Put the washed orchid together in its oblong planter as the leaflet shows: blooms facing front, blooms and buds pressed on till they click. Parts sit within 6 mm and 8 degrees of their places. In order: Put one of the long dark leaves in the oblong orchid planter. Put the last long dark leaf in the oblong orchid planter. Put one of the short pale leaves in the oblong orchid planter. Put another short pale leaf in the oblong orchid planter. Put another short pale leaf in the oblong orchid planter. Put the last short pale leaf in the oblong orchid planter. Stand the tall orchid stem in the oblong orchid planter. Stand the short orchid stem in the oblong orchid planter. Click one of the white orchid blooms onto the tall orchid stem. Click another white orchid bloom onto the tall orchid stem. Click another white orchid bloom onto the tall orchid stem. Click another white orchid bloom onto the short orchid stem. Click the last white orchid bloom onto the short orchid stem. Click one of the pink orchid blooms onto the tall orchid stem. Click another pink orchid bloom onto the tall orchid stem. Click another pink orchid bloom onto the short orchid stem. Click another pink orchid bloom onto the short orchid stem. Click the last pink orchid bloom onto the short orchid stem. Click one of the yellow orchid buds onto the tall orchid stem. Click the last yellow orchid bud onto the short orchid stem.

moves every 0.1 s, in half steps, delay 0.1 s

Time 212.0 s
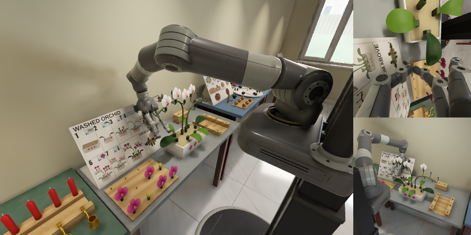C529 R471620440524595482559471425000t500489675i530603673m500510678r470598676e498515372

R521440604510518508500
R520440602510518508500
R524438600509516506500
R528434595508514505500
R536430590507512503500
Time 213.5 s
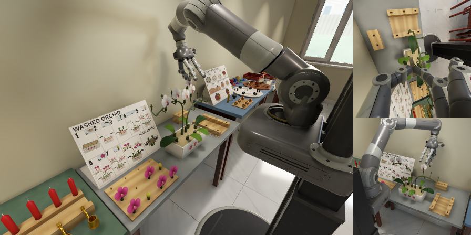C529 R520567498527594480558468426000t500489675i530603674m500510678r470598676e519489414

R561496488485468488500e502492496
R535510488492478491500
R514516492497490495500
R504514495
R502506499499500498500
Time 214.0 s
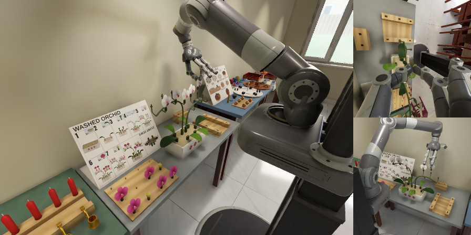C529 R532567496538590479569457441000t500489675i530603674m500510678r470598676e521487415

hold
hold
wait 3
R498502501
R498506501
R498510501
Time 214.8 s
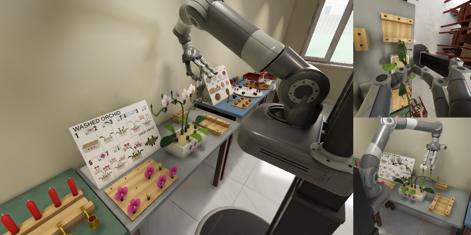C529 R532568496538590478569457442000t500489675i530603674m500510678r470598676e521487415

R498512501
R500510500
R501510497
R500510496
R500510496
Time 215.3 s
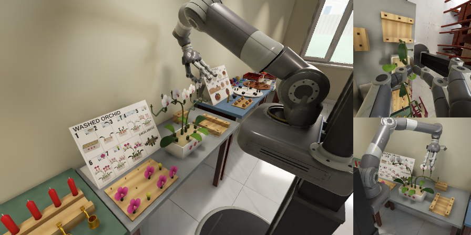C529 R532571496538590478569457442000t500489675i530603674m500510678r470598676e520489415

R500510500
R501510502
R501508502
R502508499
R501512497
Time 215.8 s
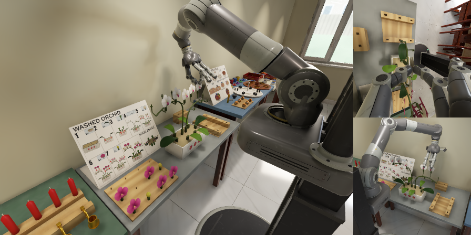C529 R532573496538590479569457442000t500489675i530603674m500510678r470598676e519490415

R499514498
R499516498
R498518497t500521490i500505497m500463478r500500499
Rt500522489
R498500501500500500500r500499500
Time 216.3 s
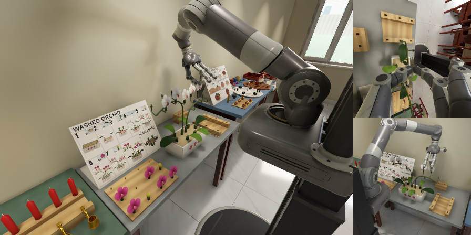C529 R532573496539590479569457441000t500489675i530604673m500511678r470597676e519490415

R499500498r500497501
hold
hold
hold
hold
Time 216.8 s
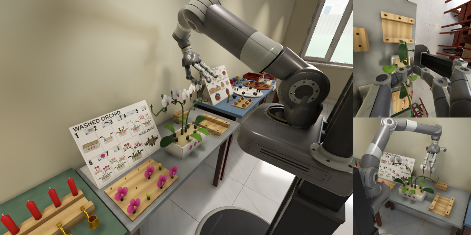C529 R532573496539590479569457441000t500489675i530608671m500510678r470595676e519490415

R500506496499500503500t500519490m500468483
R500510493498500504500t500508496m500486494
R499508494t500499500m500500501
R497504495t500498500m500501500
R492492498t500497500m500502500
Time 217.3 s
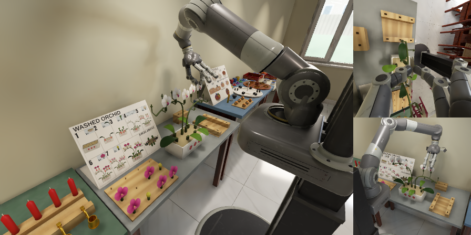C529 R532573495537590478569457442001t500488675i530608671m500513679r470595676e519489415

R489474505t500496500m500502499
R489466505t500489500i500507495m500510499r500513494
R490466495501502502500m500509500r500517491
R493468469504502507500i500513490r500517490
R500470442509502511500i500510492r500515489
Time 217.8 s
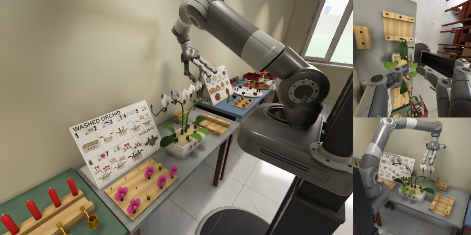C529 R529566495536591479569459441020t500478675i530612667m500521678r470607670e521487414

R507472416511504514500t500498501i500509493r500514490
R509476400512504516500i500506495r500511492
R511490399511504514500
R513504403510506513500r500502498
R511512407509504511500
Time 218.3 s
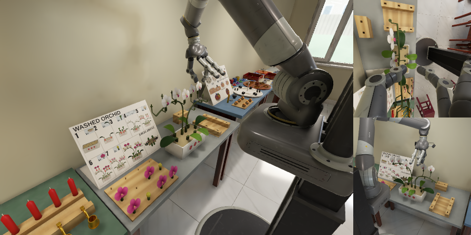C529 R531562470522597488572476435024t500475676i530624658m500522678r470623658e526468387

R510520409508504509500i500501499r500502498e547456415
R510526412507504507500r500504497e548464421
R507534411507502507500
R500542408507502507500r500502498
R494550405506502506500
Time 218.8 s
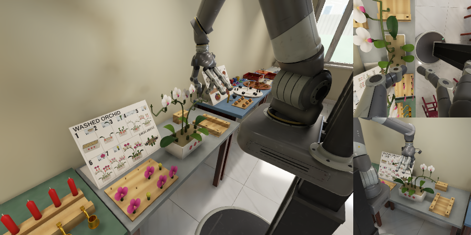C529 R533569445512599496572489431024t500475676i530625657m500522678r470625657e539457363

R485558406505500504500
R475566410507498503500e505516431
R465574416
R458576420503498501500
R451578427500496500500
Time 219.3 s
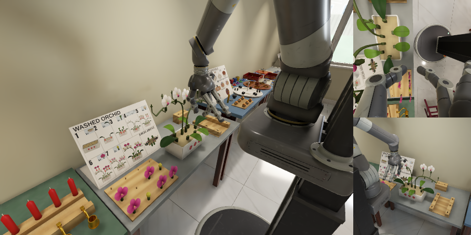C529 R527587420509600502572495431024t500475676i530625657m500522678r470625657e541460342

R447580432500496500500
R443582437499496498500
R439582439496494498500
R437582443496494498500
R436582450493494497500
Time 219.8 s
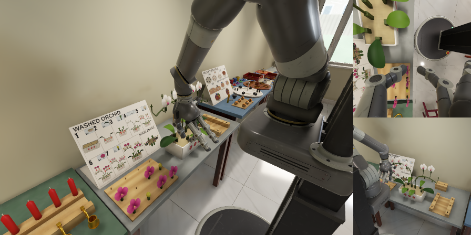C529 R511610402512599503574493434024t500475676i530625657m500522678r470625657e530475331

R436582457491496496500
R441576466490496495500
R452562475490496495500
R466546483491496496500
R478530490495498499500
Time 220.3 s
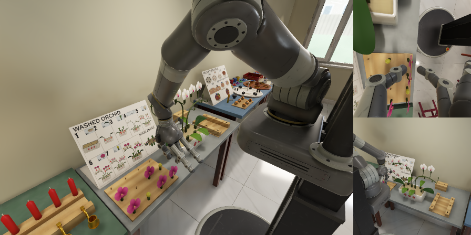C529 R497630392518598496576484437024t500475676i530625657m500522678r470625657e517494329

R488516496497500499500
R495506499
R498500501498500501500
hold
R500500500
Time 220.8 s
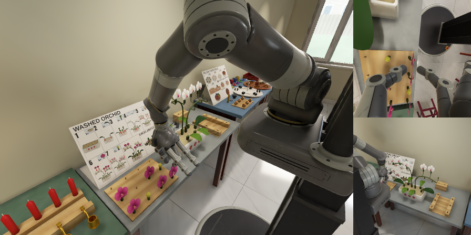C529 R495633391519598494576482438024t500475676i530625657m500522678r470625657e514498331

hold
hold
hold
R504510502502498499500t500506500m500495500
R509522504
R509530504t500506500m500494500
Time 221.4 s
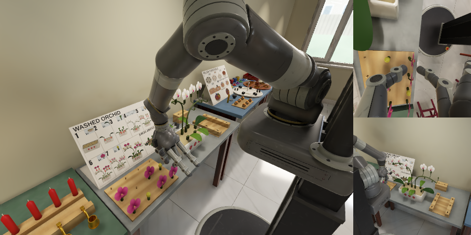C529 R495635391519598495577482439020t500477676i530625657m500520678r470625657e513498331

R508532502t500506500m500494500
R507526500t500506500m500494500
R504518500t500506500m500494500
Rt500506500m500494500
Rt500506500m500498500
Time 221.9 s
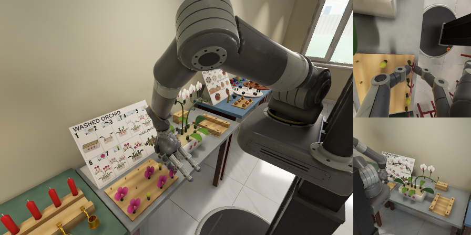C529 R497642391520598495577482439003t500485676i530625657m500512679r470625657e511503332

R500500500t500508496i500497502m500486494r500497503
Rt500516491i500494505m500473485r500493506
Rt500523487i500493506m500462477r500493506
Ri500492506m500464478r500492506
Ri500492506r500492506
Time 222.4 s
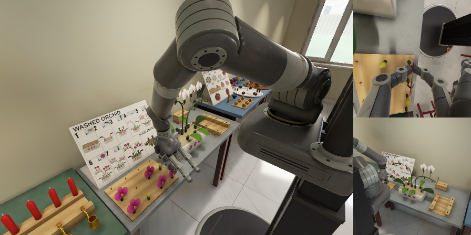C529 R497642391520598495577481439000t500488675i530619662m500511678r470619662e511503332

Ri500492506m500464479r500492506
R498496501i500492505r500492505
R498482501i500492505r500492505
R498462501502500499500i500492505r500492505
R495440499504500500500i500492505r500492505
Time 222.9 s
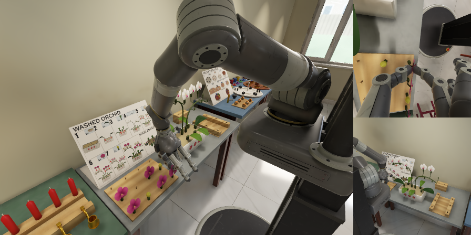C529 R497640391520598495577481439000t500488675i530606670m500510678r470606671e511502332

R488420496507502503500i500492504
R481400495509502504500
R472384496510502501500
R467378499507504500500i500497501m500464478
R462380507504504500500
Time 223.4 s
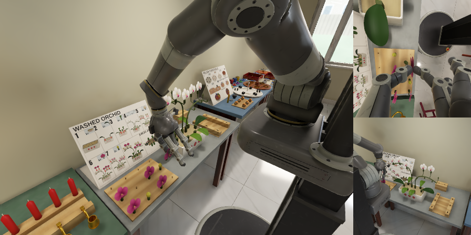C529 R491613391517598502576488436000t500489675i530597675m500510678r470600675e523488325

R457384517502500499500
R453388526498498497500
R449390539493498497500
R449392547490496495500
R456394558489496493500
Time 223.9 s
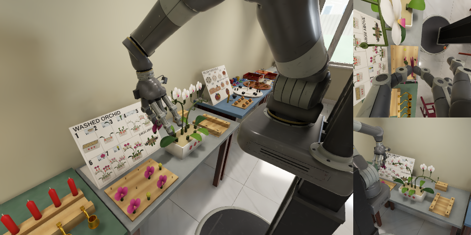C529 R479581398518598500577486437000t500489675i530595676m500510678r470600675e530475331

R464398567488496491500
R481404577484498489500
R499412587484500486500
R521426595485502483500
R534444594487504482500
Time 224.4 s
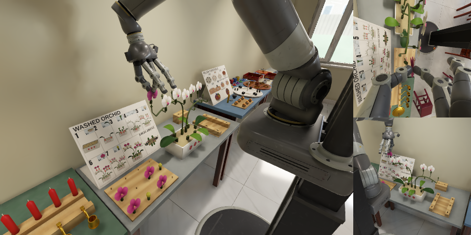C529 R474555418528595489576471442000t500489675i530595676m500510678r470600675e524470355

R535462584491506485500
R531478566493506485500
R521498541495504489500
R510514520497502495500
hold
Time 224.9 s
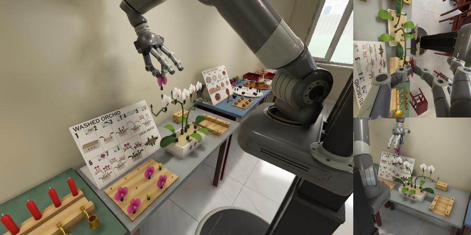C529 R482548435539590480569457441000t500489675i530595676m500510678r470600675e519473374

R503504501
hold
hold
hold
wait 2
R498502501
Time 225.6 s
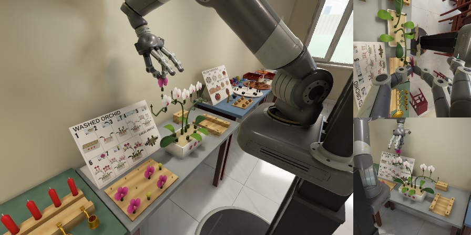C529 R482549435539590480568457441000t500489675i530595676m500510678r470600675e519473375

R498506504
R497508507
R499510505
R499510503
R500510500
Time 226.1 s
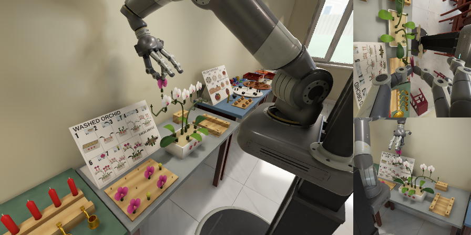C529 R481551436539590480568457441000t500489675i530595676m500510678r470600675e518475376

R499510498
R500510496
R501508497t500520490m500463477
R502508499
R503510501
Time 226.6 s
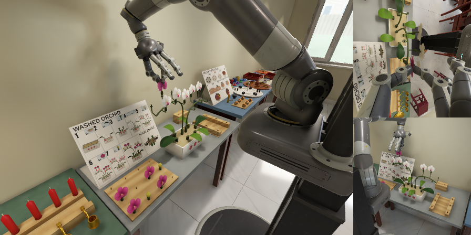C529 R481554436539590480569457441000t500489675i530595676m500510678r470600675e517476375

R503510501
R502508499
R502508499
R502512499
R503516501
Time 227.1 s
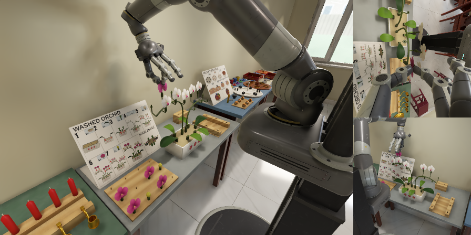C529 R482556435539590480569457441000t500489675i530595676m500511678r470600675e517476374

hold
hold
R502514499t500521489m500464479
hold
hold
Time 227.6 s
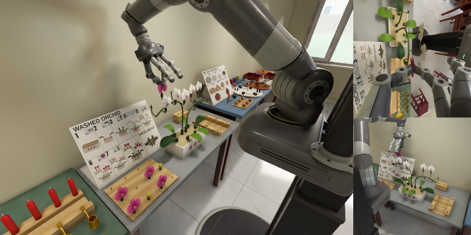C529 R481556435539590480569457441000t500490674i530595676m500511678r470600675e516476374

R504512502
R504508502t500510495m500480491
R504504502t500499500m500499500
R504500502t500498500m500501500
R501498502t500497500m500502500
R497490502t500497500m500503500
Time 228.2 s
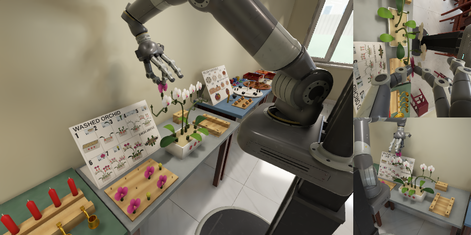C529 R482556436539590480569457441002t500488674i530595676m500514678r470600675e517476374

R491478505t500491501i500508496m500507500r500507496
R487470506t500489501i500516491m500508500r500514491
R485470502t500491501i500517490r500515491
R481484488i500516490r500514490
R475504466500498500500t500497501i500512491r500512490
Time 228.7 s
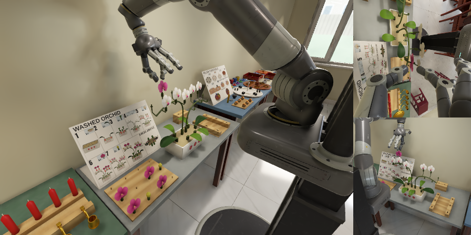C529 R479550436539590480569457441021t500477675i530610667m500522678r470613666e517476377

R469526442503498501500i500510492r500509492
R465546420504496502500i500508494r500506495
R470564413504496502500i500505497
R479578416504496502500i500502498
R491588424504496502500
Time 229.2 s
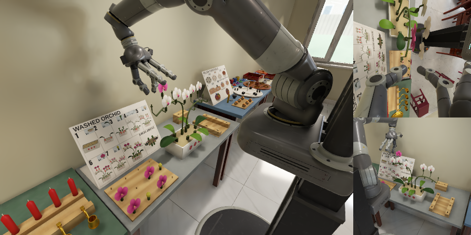C529 R470562417539591484571459442024t500476676i530624657m500522678r470624657e515479365

R498594428502494503500
R503598432502494503500
R507600435502496503500r500500499
R511602437503496505500
R515602440501498506500r500501499
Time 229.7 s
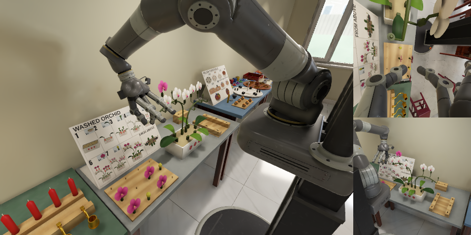C529 R471589398538592488574462444024t500475676i530624657m500523678r470623658e513487347

R519602444500500507500
R525602449498504508500
R531602455496506509500
R534600463495508510500
R533588473495508510500
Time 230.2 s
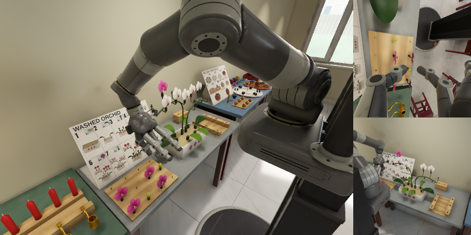C529 R477618384531594485575466443024t500475676i530624657m500523678r470625657e512498334

R528572481495508510500
R521552485496506509500
R514532492497504507500
R507518496
hold
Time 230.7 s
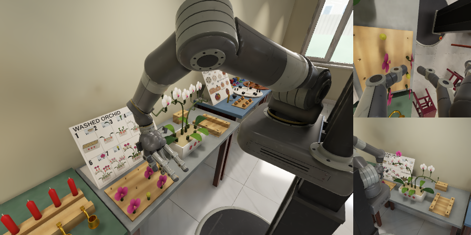C529 R483634379524595480574469440024t500475676i530624657m500523678r470625657e510504332

hold
hold
hold
hold
R503510498t500506500m500494500
R504522495500502500500
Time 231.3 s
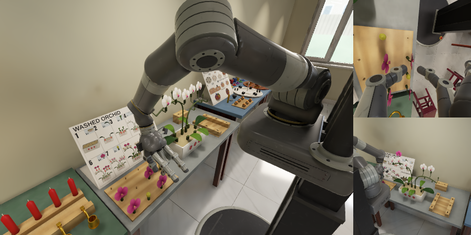C529 R483634379523595480574469440023t500476676i530624657m500522678r470625657e510504332

R506528494m500494500
R506530494t500506500m500494500
R506526494t500505500m500494500
R505516497t500505500m500494500
Rt500506500m500494500
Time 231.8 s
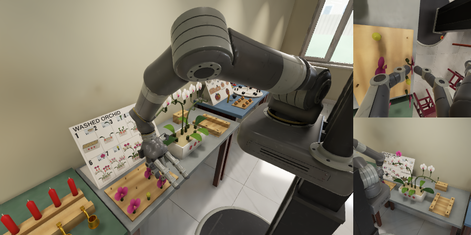C529 R484642377524595480573469439005t500484676i530624657m500513679r470625657e509509331

R502502499t500505500m500494500
Rt500505498i500499501m500492496r500499501
Rt500513493i500497503m500478488r500494505
Rt500521488i500494505m500466479r500493506
Rt500523487i500492506m500464478r500492506
